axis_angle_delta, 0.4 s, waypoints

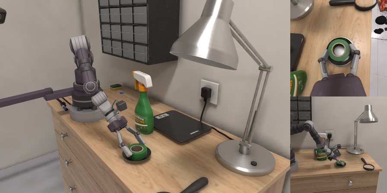R 390 -18 754, 67 25 -70, 35 -94 1, 60. Camera 897 -348 1142, -76 55 -34, 59 80 -2

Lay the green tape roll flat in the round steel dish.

position: 0.0 0.0 -1.0; rotation: -0.19 0.04 0.98 0.5; gripper: 5.4
